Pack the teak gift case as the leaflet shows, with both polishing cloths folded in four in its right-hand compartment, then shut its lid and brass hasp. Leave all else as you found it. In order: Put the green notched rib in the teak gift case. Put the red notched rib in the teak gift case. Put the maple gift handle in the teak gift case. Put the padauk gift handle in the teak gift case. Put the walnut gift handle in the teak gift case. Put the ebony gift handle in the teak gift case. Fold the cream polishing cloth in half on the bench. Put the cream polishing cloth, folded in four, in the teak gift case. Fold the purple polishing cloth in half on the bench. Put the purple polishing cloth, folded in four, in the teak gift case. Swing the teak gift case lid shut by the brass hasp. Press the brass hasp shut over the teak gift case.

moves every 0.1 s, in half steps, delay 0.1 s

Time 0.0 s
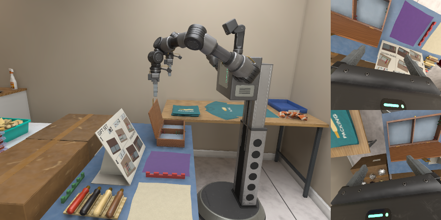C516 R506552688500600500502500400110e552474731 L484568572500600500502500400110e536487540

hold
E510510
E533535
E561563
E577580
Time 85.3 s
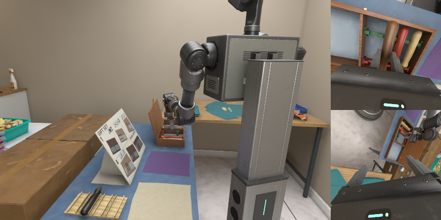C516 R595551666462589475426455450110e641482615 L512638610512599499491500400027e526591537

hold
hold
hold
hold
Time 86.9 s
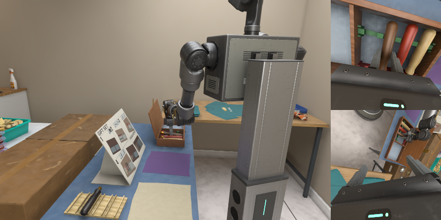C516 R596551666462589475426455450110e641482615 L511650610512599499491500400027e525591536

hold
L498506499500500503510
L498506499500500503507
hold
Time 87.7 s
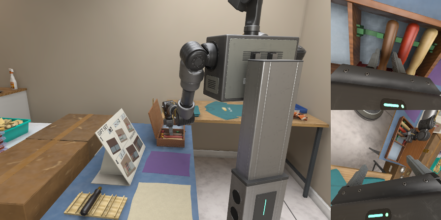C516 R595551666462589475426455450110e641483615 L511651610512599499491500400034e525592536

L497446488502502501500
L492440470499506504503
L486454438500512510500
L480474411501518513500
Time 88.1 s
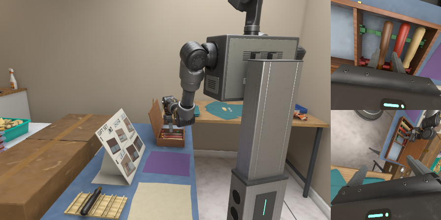C516 R595551666462589475426454450110e641483615 L510642609511599499490501401034e525593533

L478488395501522516500e498538404
L476492391501526518500e497534396
L474494390501524518500
L474494392503522517500
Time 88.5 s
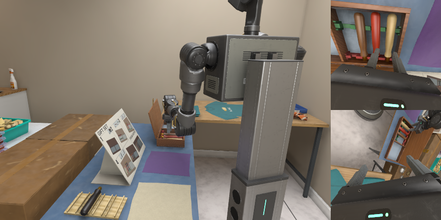C516 R595551666462589475426454450110e641483615 L505636587498600500474500403037e525601514

L474494392503522517500
L473494391503522517500
L472494393502520514500
L469494393502520511500
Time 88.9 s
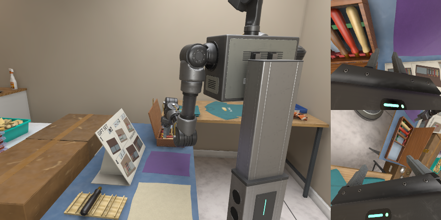C516 R595551666462589475426454450110e641483615 L500635565486599504459498409037e523604490

L465494395502518511500
L465492395500516510500
L464492397499516509500
L464494397497516508500
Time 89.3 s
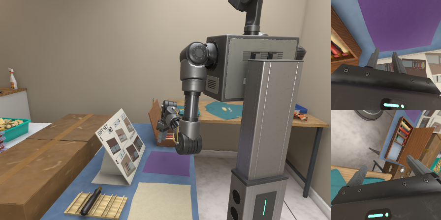C516 R595551666462589475426454450110e641483615 L493633542480598508447496415037e526601466

L464494397495516506500
L465496398495516504500e571476450
L468500395492518501500
L472502393488520499500
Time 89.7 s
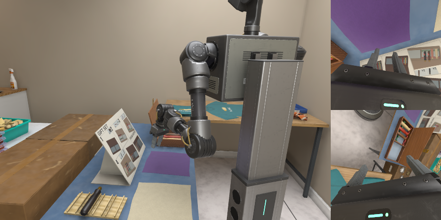C516 R595551666462589475426455450110e641483615 L485632521477597509437492423037e538596451

L473502391484522495500
L474502390483522493500
L471500390481522491500
L473496391480522493500
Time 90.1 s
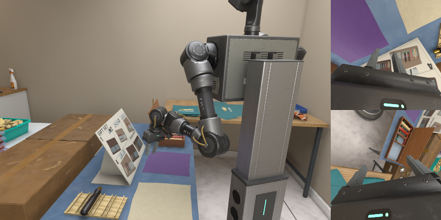C516 R596551666462589475426454450110e641483615 L480632497481598503425488435037e548593450

L470494392479522495500
L464492392479524495500
L455490398483526493500
L445492406488526493500
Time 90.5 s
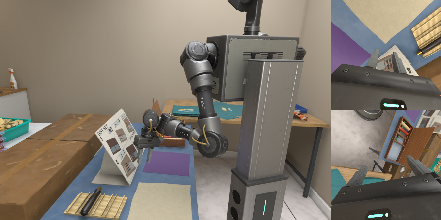C516 R595551666462589475426454450110e641483615 L473630475485599492415483450037e546592446

L432494416493528492500
L422496423498530493500
L414498435503532492500
L410500444506532492500
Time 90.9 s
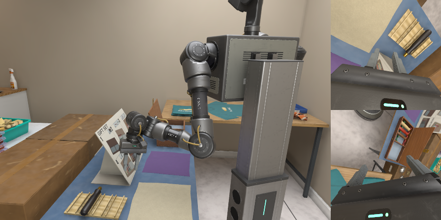C516 R595551666462589475426455450110e641483615 L460629456487599490406485470037e534594448

L407498452507532490500e394514554
L409500458508530489500e392510567
L414502465510530490500e391498554
L419504466510528490500e394484530
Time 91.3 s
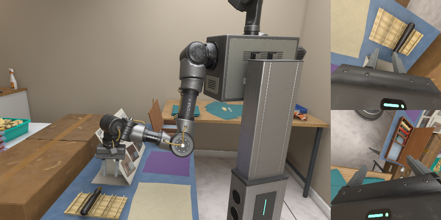C516 R595551666462589475426455450110e641482615 L441628444493600498401493492037e513597458

L430516471507524490500
L443530476506520492500
L467538488502512497500
L488536499
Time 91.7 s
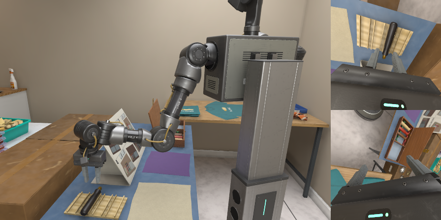C516 R595551666462589475426455450110e641483615 L426632437500600505401500510037e493593463

L499524504500500500500
L499512504
hold
hold
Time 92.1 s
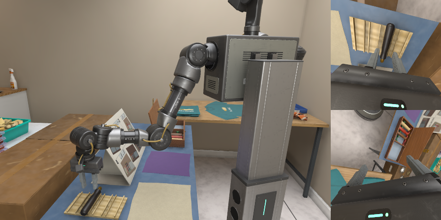C516 R595551666462589475426454450110e641483615 L424637437501600505401500512037e491593466

hold
L502500501
L502502501
L502512504
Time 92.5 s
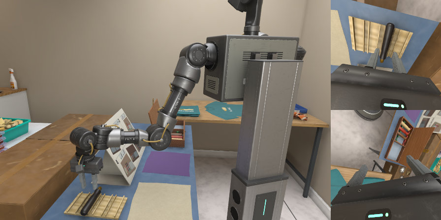C516 R595551666462589475426455450110e641483615 L424637437501600505401500512037e491593466

L501526506
L502540507
L502548507
L501548506
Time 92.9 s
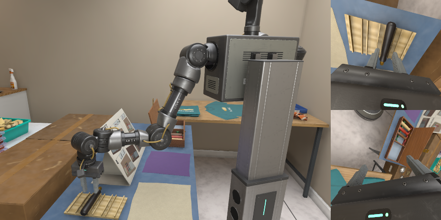C516 R595551666462589475426455450110e641483615 L425644438501600505401500512037e491594469

L499544504
L500538503
L500530503
L500518500
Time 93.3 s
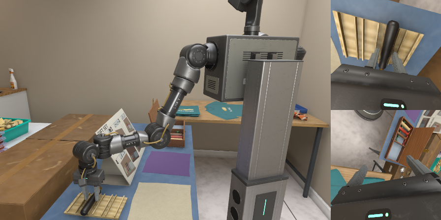C516 R595551666462589475426455450110e641483615 L425653439501600505401500512037e490594473

hold
hold
L502498501500500500464
hold
hold
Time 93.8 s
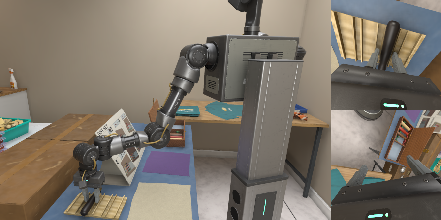C516 R595551666462589475426455450110e641483615 L425654439501600505401500512037e490594474

hold
hold
hold
L500482500
L501462498499498502500
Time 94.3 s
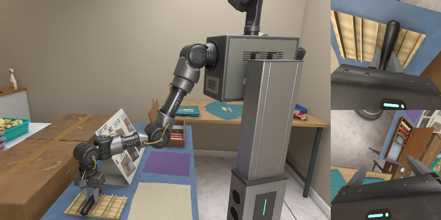C516 R595551666462589475426455450110e641483615 L425654439501600505401500512027e490594474

L507438498498494503500
L518426499495490504500
L537436500492484507500e556512464
L552458500487476511500
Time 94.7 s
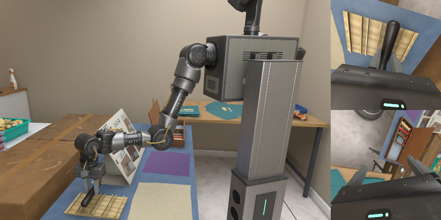C516 R595551666462589475426455450110e641483615 L426643439498600503400498508027e495596470

L559474501486472512500
L560478499483470513500
L561478498482468511500
L564478500482468511500
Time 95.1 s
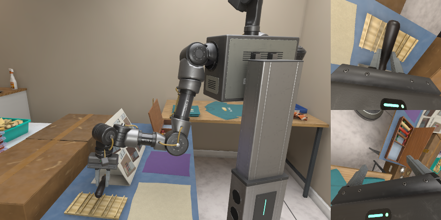C516 R595551666462589475426455450110e641483615 L438635439490599491401489489027e513599462

L570478502482468511500
L575478505482468511500
L584482514483468510500e570436390
L593488525487468508500
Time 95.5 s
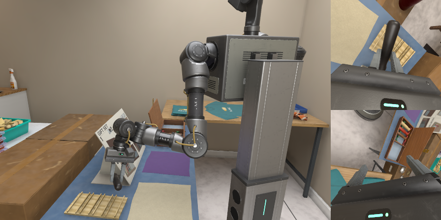C516 R595551666462589475426455450110e641483615 L452630440486595473408477469027e531593445

L597498541493472510500
L594508554499476512500
L587516568507480510500
L579522582513486509500
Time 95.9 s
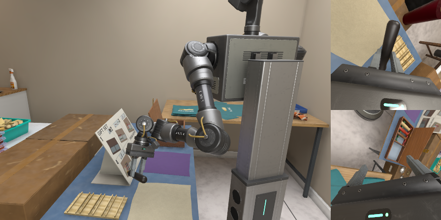C516 R595551666462589475426455450110e641483615 L470629446485592464417468454027e542577425

L571526593516490509500
L561524599518492506500
L554522606520494503500
L546518610522496501500
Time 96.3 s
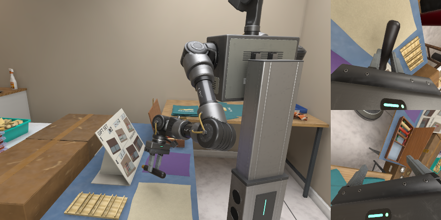C516 R595551666462589475426455450110e641483615 L488635466481594471425467442027e541571419

L540516615521496498500
L536514618522496496500
L534510619522494494500
L534504616520490493500
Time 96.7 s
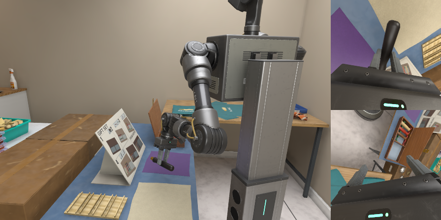C516 R595551666462589475426455450110e641483615 L495637486482597483427475436027e537579426

L534500616519486494500
L535496615519482494500
L535492615520478493500
L535490615520474493500
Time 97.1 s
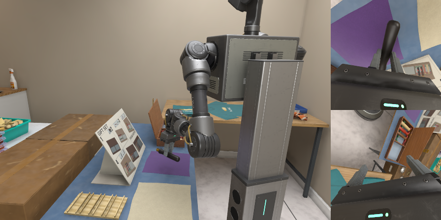C516 R595551666462589475426455450110e641483615 L504638514487599498434490426027e536591441

L532486612518472493500
L532486612518472493500
L528486614515472493500
L522488615511474495500
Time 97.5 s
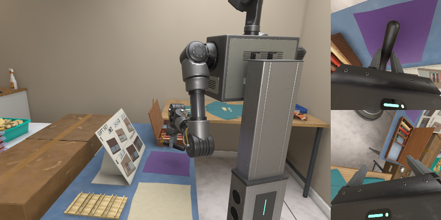C516 R595551666462589475426455450110e641483615 L511636538492599509450504413027e535599460

L516488613508476496500
L512490613507478498500
L508492615504482498500
L504492614501484498500
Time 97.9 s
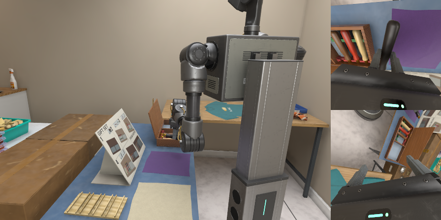C516 R595551666462589475426455450110e641483615 L515633562492599514467510406027e529604481

L501494614497484498500
L498494612494486498500
L496496611494488498500
L493496611494488495500
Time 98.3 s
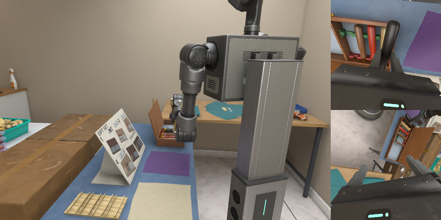C516 R595551666462589475426455450110e641482615 L515632586492599510478508403027e524602507

L493496611494488495500
L493496609492488497500
L493504599492490497500
L493512584495492496500
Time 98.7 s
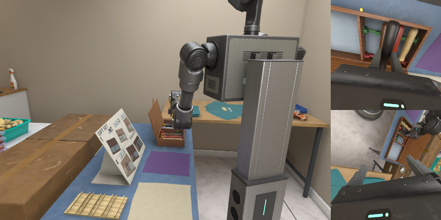C516 R595551666462589475426455450110e641482615 L514632610494600503488502401027e522594532

L495522551
L499528519
L502522501502500501500
L501512498
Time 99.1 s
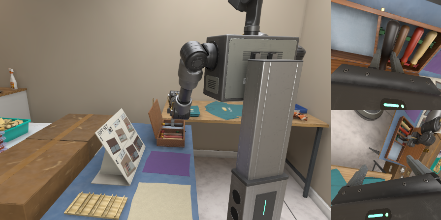C516 R595552666462589475426454450110e641483615 L513636622495600500491500400027e521586544

hold
hold
hold
L498508499499500504500
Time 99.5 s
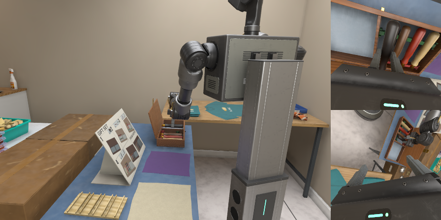C516 R595551666462589475426455450110e641483615 L513638622495600501492500400027e521586544

L498514499500500510500
L497518500502500514500
L497522500501500516500
L500526500
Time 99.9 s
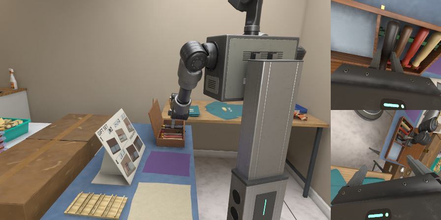C516 R595551666462589475426455450110e641483615 L513640622488599501492500400027e520586544

L506528499502500501500
L506530499500500493500
L501530498499500487500
L500524500501500486500
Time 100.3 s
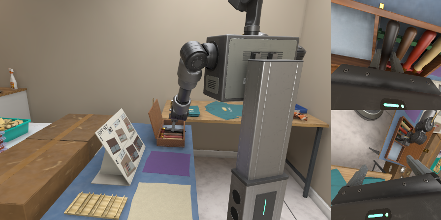C516 R595551666462589475426455450110e641483615 L513647622486599501492500400027e520586544

L498520499499500487500
L500512500
hold
L501500498501500498500
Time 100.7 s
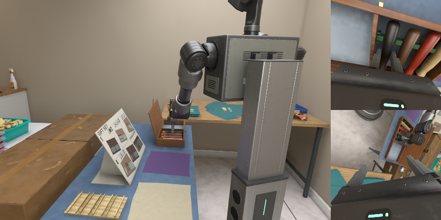C516 R595551666462589475426455450110e641483615 L513651622495600500492500400027e521586545

hold
hold
L500500500
hold
L500500500500500500510
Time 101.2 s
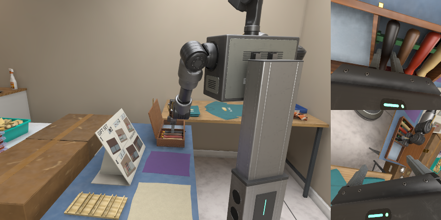C516 R595551666462589475426455450110e641483615 L513651622495600501492500400027e521586545

L500500500500500500507
hold
hold
L500490500
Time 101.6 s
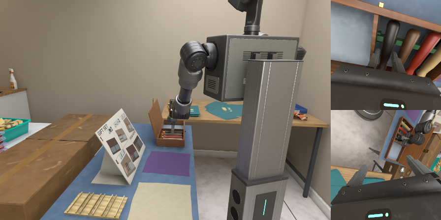C516 R595551666462589475426455450110e641483615 L513651622495600501492500400034e521586545

L500474500
L501452496500502503500
L504432488502506507500
L508430476507514515500
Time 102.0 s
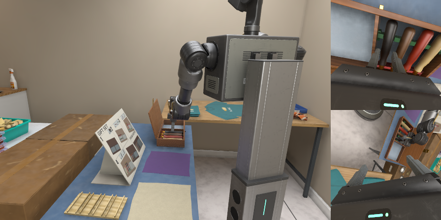C516 R595551666462589475426454450110e641483615 L513644621494600501491501400034e521587544

L513442458512524524500
L517454446518532530500
L520458443521538533500
L522456442522542534500e425516430
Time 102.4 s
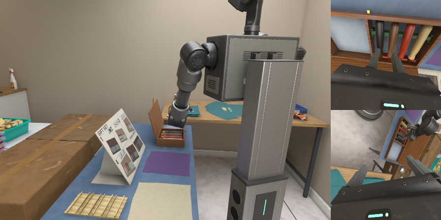C516 R595551666462589475426454450110e641483615 L516631613477596515472508404034e516593532

L524458443524542535500e411500445
L527456443525542533500e398482460
L530454442527544527500e390464477
L534452443526548522500e391448493
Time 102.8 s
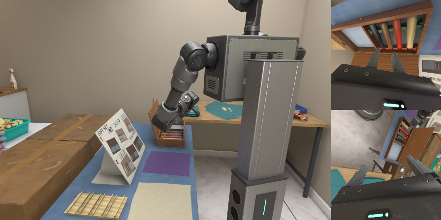C516 R595551666462589475426454450110e641483615 L522622601463584541442514420034e497593520

L536456444524552518500e399436510
L536460450522554511500
L537466455515556503500
L537472463505558496500
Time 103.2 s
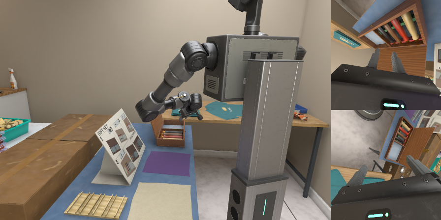C516 R595551666462589475426455450110e641483615 L529612589476570567415518451034e475580522

L536482471496560492500
L539486481493552490500e448426531
L530496490491534491500e462390589
L505504494491516496500e475376606
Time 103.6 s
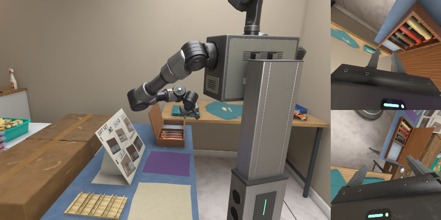C516 R595551665462589475426455450110e641483615 L537608584506571571404523486034e463566526

L491508499490510500500e483416557
L496508499490510500500e485466514
L501504496491512499500e488488499
L503502492494512498500e491488499
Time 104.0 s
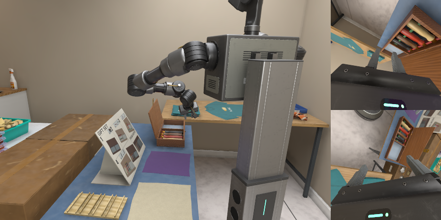C516 R596552666462589475426454450110e641482615 L537609584512575565403523492034e459550539

L504502495494512498500e492490497
L507502498494512498500
L511506498491516499500e498490499
L521518491480530503500e506480522
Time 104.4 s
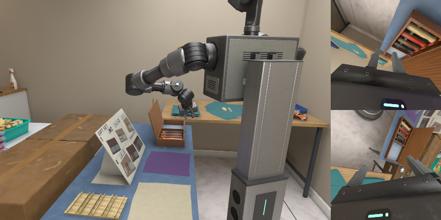C516 R595551666462589475426455450110e641483615 L538609582519577560403524500034e458548538

L533534482471542509500e520478547
L539556477470546518500e546490566
L542572476477542525500e569504575
L539572481483538530500e585512577
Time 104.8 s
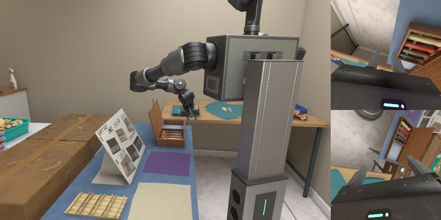C516 R595551666462589475426455450110e641483615 L545618579526589538405517525034e462545546

L530562482488532531500e588516566
L523550485491524526500e578516552
L515536489494516518500
L508520493497508510500
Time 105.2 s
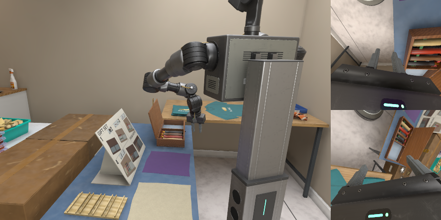C516 R596551666462589475426454450110e641483615 L552631576515595526410502544034e479549560

hold
hold
hold
B501500501
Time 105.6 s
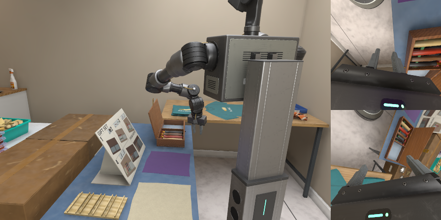C516 R595551666462589475426455450110e641483615 L552632575513596525411500546034e483550562

B503500508
B507500520
L497500500 B512500532
R492502501 B518501543
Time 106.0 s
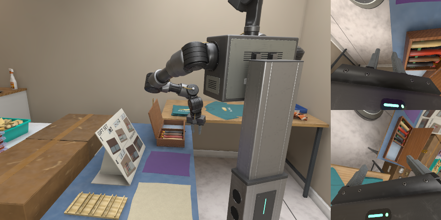C516 R589551667463589474428454447110e638483618 L549632575511596526409499542034e481550560

R490502502 B522501553
L494502500 B524501561
R496500502 B527502567
B529502574
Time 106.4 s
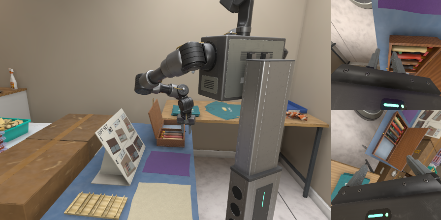C516 R555552673468589467438454436110e614483631 L531632575507596527404500526034e468549550

B530502576
B531502577
R499500498 B531502578
B529502575
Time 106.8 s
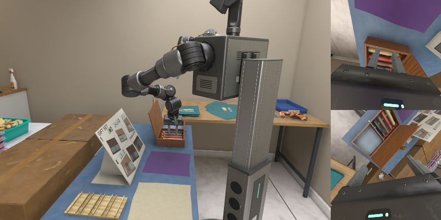C516 R509551670476589461454454424110e577483643 L509632570501596528400500504034e453550531

B527502569
B525502562
L504498499500500500500 B521502554
B517501544
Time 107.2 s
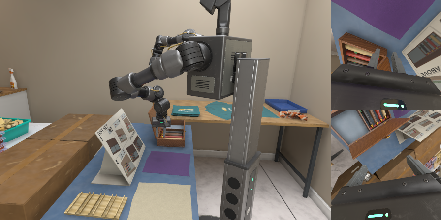C516 R470551660485589457470455416110e541483646 L490632561495596528401500484034e443550512

B513501532
R507498502 B508501521
B503501510
R509498502 L504498501 B501501507
